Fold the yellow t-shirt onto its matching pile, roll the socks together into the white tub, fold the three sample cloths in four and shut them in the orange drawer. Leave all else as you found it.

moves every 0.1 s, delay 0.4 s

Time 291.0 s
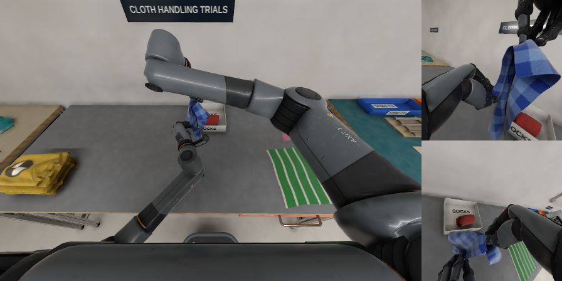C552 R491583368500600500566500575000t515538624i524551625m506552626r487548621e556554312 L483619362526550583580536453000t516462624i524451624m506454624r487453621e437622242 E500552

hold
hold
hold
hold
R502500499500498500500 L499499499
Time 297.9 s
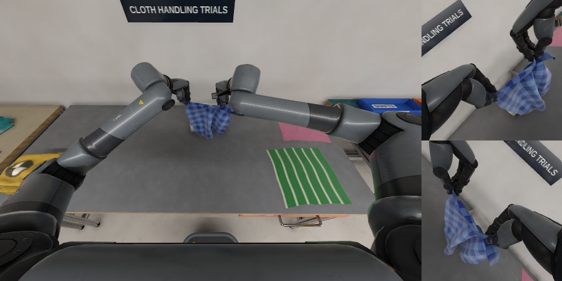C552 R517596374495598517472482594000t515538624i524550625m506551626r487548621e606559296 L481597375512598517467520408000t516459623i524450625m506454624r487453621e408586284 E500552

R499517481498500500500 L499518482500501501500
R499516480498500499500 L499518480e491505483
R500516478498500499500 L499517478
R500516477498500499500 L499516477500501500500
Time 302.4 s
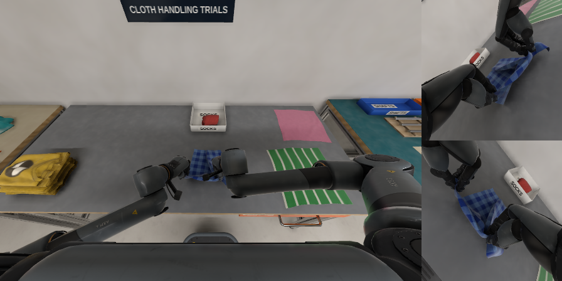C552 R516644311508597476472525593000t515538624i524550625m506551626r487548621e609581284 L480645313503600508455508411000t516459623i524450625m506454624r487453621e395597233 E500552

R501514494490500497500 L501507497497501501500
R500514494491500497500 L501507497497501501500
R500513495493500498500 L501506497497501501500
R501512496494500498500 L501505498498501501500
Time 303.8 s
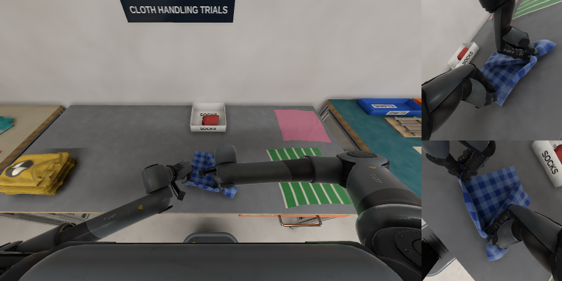C552 R516655305516584448476554580000t515538624i524550625m506551626r487548621e602584289 L481651310498600497450496413000t516458623i524449625m506454624r487453621e396599239 E500552

Rt500492501i501506500m500507500r500505499
Rt499498500
Ri500499500
Rt500501500
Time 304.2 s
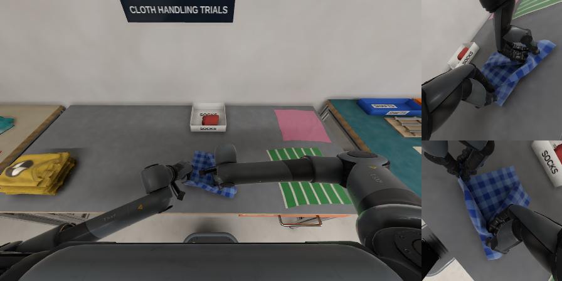C552 R516655305516584448476554580021t517529623i525566625m506565625r486567622e603583289 L481651310498600497450496413000t516458623i524449625m506454624r487453621e396599239 E500552

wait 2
R499499500
R499498501
R500498501
R500498501
R500497501
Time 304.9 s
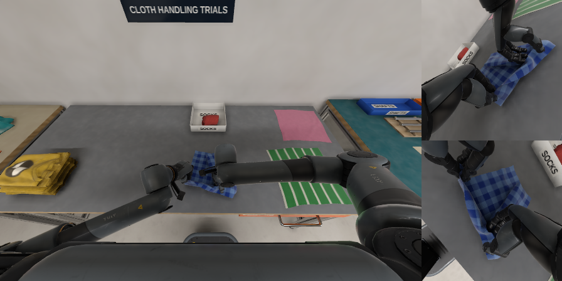C552 R516655305516584448476554580034t517521624i526572625m506572625r485572621e603583289 L481651310498600497450496413000t516458623i524449625m506454624r487453621e396599239 E500552

R499496502
R499495503501500501500
R499494503502500501500
R499493503502500500500
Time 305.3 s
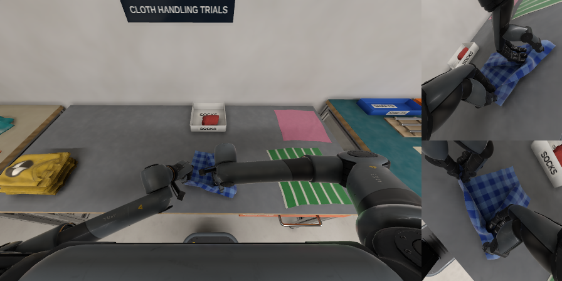C552 R516655305516584448476554580034t517522624i526572625m506572625r485572621e602583289 L481651310498600497450496413000t516458623i524449625m506454624r487453621e396599239 E500552

R499493503502500500500
R499493502503500501500
R502492502504498502500
R504491501505496502500
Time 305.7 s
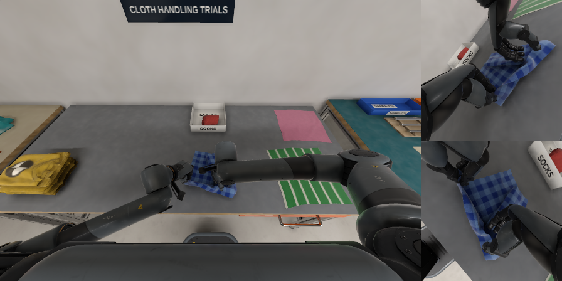C552 R516652307515585449476553581034t517522624i526572625m506572625r485572621e603582289 L481651310498600497450496413000t516458623i524449625m506454624r487453621e396599239 E500552

R507491500507493502500
R509490500509490503500
R511491500509488504500
R512492500510488505500
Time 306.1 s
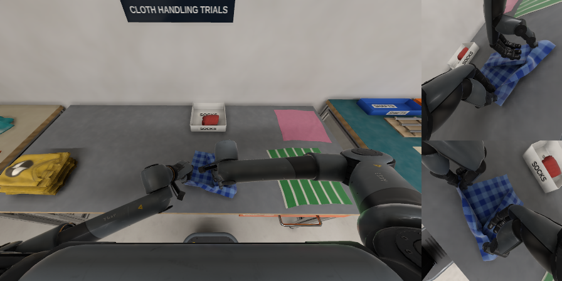C552 R516649308514587453474549583034t517522624i526572625m506572625r485572621e604581289 L481651310498600497450496413000t516458623i524449625m506454624r487453621e396598239 E500552

R512494499510488506500
R511496498509488506500
R510499497508489506500
R509502496508490506500
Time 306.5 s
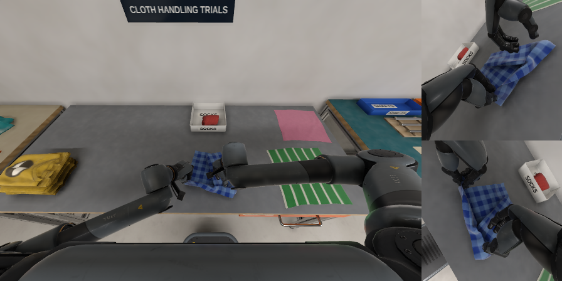C552 R519645308516593466461537584034t517522624i526572625m506572625r485572621e611577285 L481651310498600497450496413000t516458623i524449625m506454624r487453621e396599239 E500552

R508504494508491506500
R508506493508491506500
R508509491508490507500
R508510491507491507500
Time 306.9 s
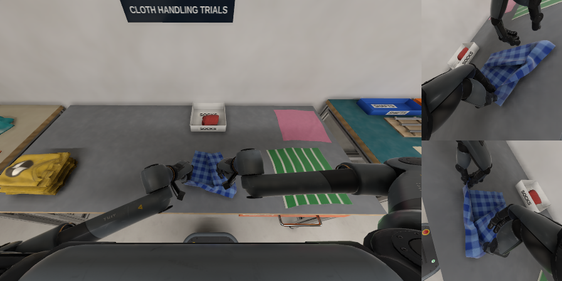C552 R524644308512598482443521580034t517522624i526572625m506572625r485572621e619573277 L481651310498600497450496413000t516458623i524449625m506454624r487453621e396598239 E500552

R505506494504495505500
R502502498
hold
R500500501500500500500
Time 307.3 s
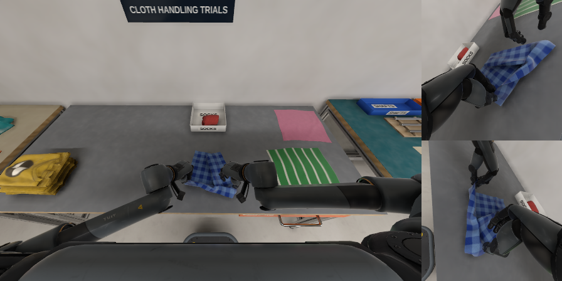C552 R527646306504600496431506572034t517522624i526572625m506572625r485572621e626571267 L481651310498600497450496413000t516458623i524449625m506454624r487453621e396598239 E500552

R500500500
hold
R500500499501501500500t500497500i500503500m500503500r500503500
R499500495503505502500t500495500i500505500m500505500r500505500
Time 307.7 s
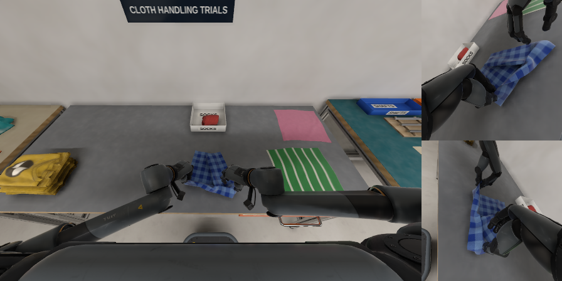C552 R528648305500600500428500569034t517522624i526572625m506572625r485572621e628570263 L481651310498600497450496413000t516458623i524449625m506454624r487453621e396599239 E500552

R497501491505509505500e502512483
R497501489506511506500
R498501489507512506500
R498502490507511505500
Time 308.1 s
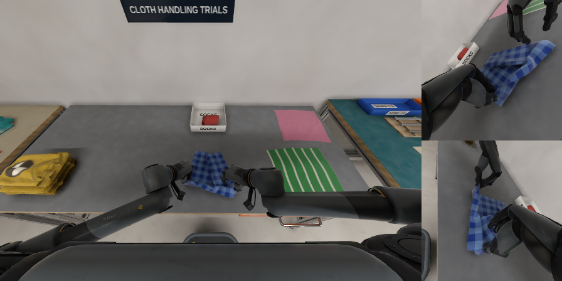C552 R528648304500600501428499570037t517520624i526573625m506574625r485574621e628571262 L481651310498600497450496413000t516458623i524449625m506454624r487453621e396599239 E500552

R498502491507511504500
R497502492507510504500
R498503493507509504500
R498504494507509504500
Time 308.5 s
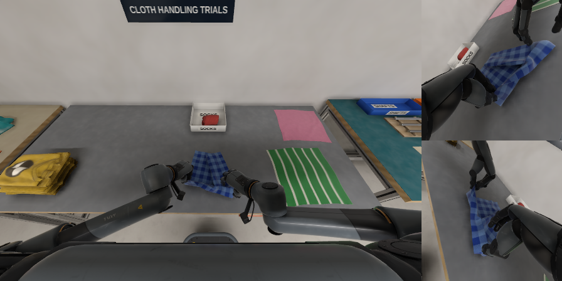C552 R527648300492599511442486580044t517517624i526577625m506577625r485577621e628577253 L481651310498600497450496413000t516458623i524449625m506454624r487453621e396599239 E500552

R498503495507509503500
R499504496507508503500
R499505497507508503500
R499506498507507502500
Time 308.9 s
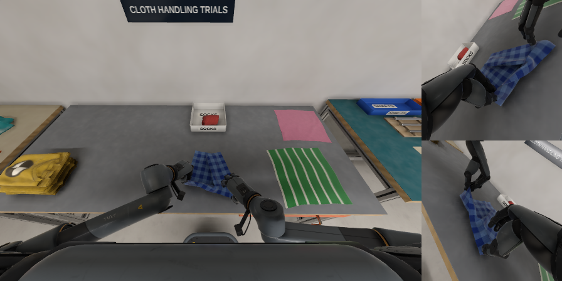C552 R526649297488597522455475586044t517517624i526577625m506577625r485577621e627584244 L481651310498600497450496413000t516458623i524449625m506454624r487453621e396598239 E500552

R500508498507507502500e492512493
R500512499506507502500
R500513499506507502500
R500510499505505501500
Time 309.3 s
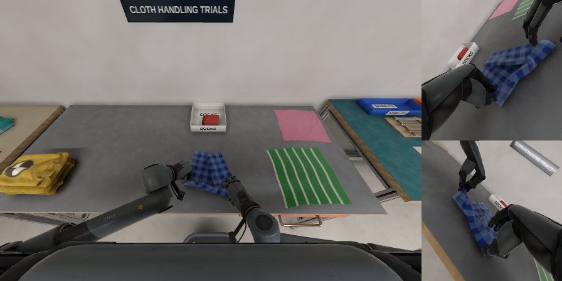C552 R525650296487593534468464587044t517517624i526577625m506577625r485577621e624591237 L481651310498600497450496413000t516458623i524449625m506454624r487453621e396598239 E500552

R500507500503503501500
R499504504
R498502509
R497500513 L500500500
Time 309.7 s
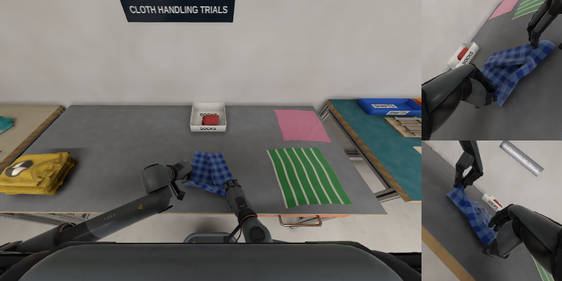C552 R525655296489589544478455586044t517517624i526577625m506577625r485577621e620596234 L481651310498600497450496413000t516458623i524449625m506454624r487453621e396598239 E500552

R497499514
R498500509
hold
hold
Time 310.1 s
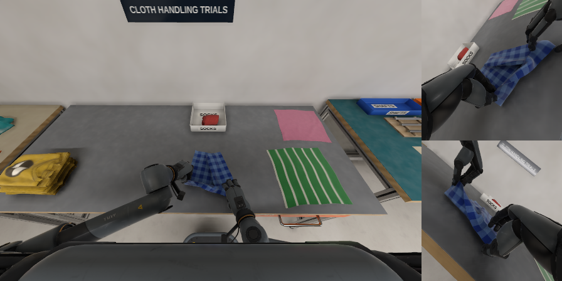C552 R525657299489588546479453586044t517517624i526577625m506577625r485577621e618598234 L481651310498600497450496413000t516458623i524449625m506454624r487453621e396598239 E500552

hold
R501500497
R501500494
R502500492
R502500492
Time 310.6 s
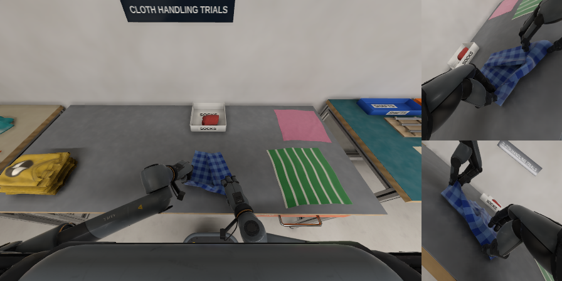C552 R524656302489588546479453586044t517517624i526577625m506577625r485577621e617600235 L481651310498600497450496413000t516458623i524449625m506454624r487453621e396598239 E500552

R502500493
R501500494
R501500496
hold
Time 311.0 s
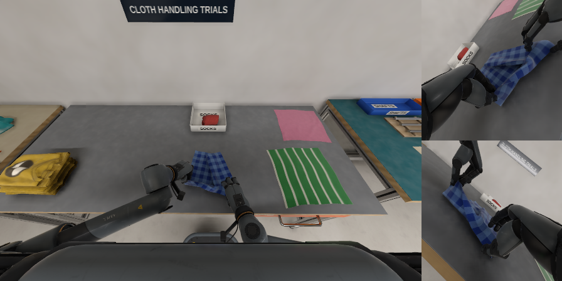C552 R524656300489588546479453586044t517517624i526577625m506577625r485577621e618599234 L481651310498600497450496413000t516458623i524449625m506454624r487453621e396598239 E500552

hold
hold
R500501500
R500502500
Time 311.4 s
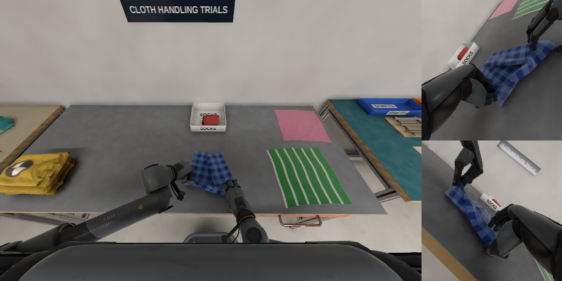C552 R525656297489588546479453586044t517517624i526577625m506577625r485577621e618598233 L481651310498600497450496413000t516458623i524449625m506454624r487453621e396598239 E500552

R500503500
R500503500
R500503500
R500500500
hold
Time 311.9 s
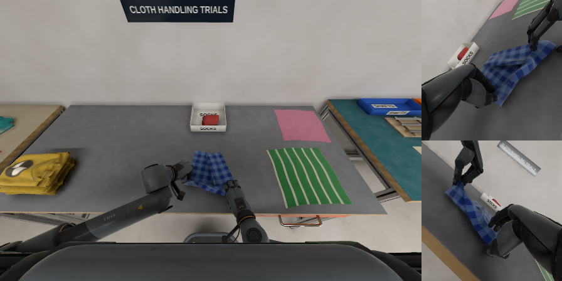C552 R525657297489588546479453586044t517517624i526577625m506577625r485577621e618598233 L481651310498600497450496413000t516458623i524449625m506454624r487453621e396598239 E500552

hold
Rt500499500
hold
hold
L500496500499500501500
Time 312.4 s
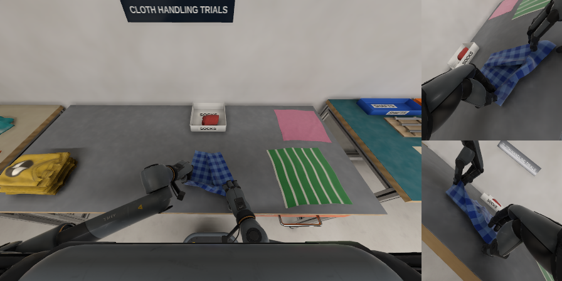C552 R525657297489588546479453586043t517517623i526577625m506577625r485577621e618598233 L481651310498600497450496413000t516458623i524449625m506454624r487453621e396598239 E500552

L500491499497500502500
Rt500499500 L500487498496500502500
L501485497496500502500
Rt500498500 L501483497495500503500
L501483497495500503500
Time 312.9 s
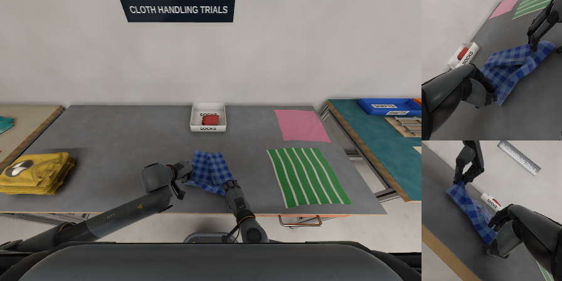C552 R525657297489588546479453586043t517517623i526577625m506577625r485577621e618598233 L481650310497600496450495413000t516458623i524449625m506454624r487453621e396598239 E500552

L501484498495500503500
L500485498495499503500
L501486499496499502500e508507506
Rt500499501 L501489499497500501500e513514498
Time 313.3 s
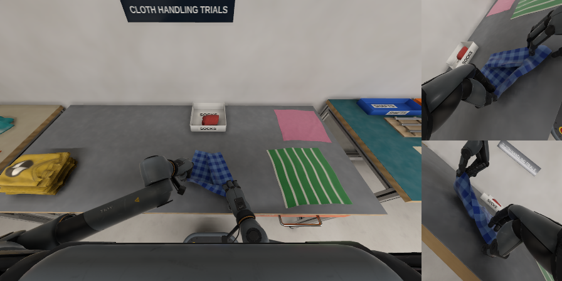C552 R525657297489588546479453586044t517517623i526577625m506577625r485577621e618598233 L481643308494599489451487414000t516458623i524449625m506453624r487453621e396598244 E500552

L500494498498500501500e510512497
hold
hold
hold
